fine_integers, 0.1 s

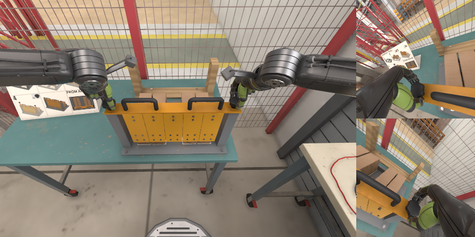R 502 -208 299, 0 -1 -100, 100 -3 0, 38, tips 15 21 124, 25 75 125, 7 74 125, -10 42 56, -22 42 51. L 495 242 298, 1 0 -100, -80 -60 -1, 38, tips 18 -21 124, 24 -75 125, 6 -74 125, -10 -41 57, -22 -41 51. Base. Head 0 50. Camera 101 -2 683, 64 0 -77, 0 -100 0
50234,-20794,29928,22502,21860,-126,3850,1490,2087,12407,2460,7452,12507,669,7421,12519,-1023,4182,5641,-2175,4151,5109,49501,24166,29831,-28022,14120,-95,3818,1756,-2130,12427,2401,-7453,12549,604,-7444,12520,-1020,-4148,5669,-2157,-4087,5136,0,0,0,2,8718

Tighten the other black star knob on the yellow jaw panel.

50281,-20670,30002,26004,17487,-47,2305,1657,3492,12116,2335,6627,12341,649,6764,12383,-1027,4365,5558,-2102,4068,5176,49472,24286,29803,-27989,14182,-53,2274,1123,-4143,11912,2246,-6512,12334,645,-6522,12293,-1044,-4169,5655,-2151,-4175,5044,2,-9,3,7,8716
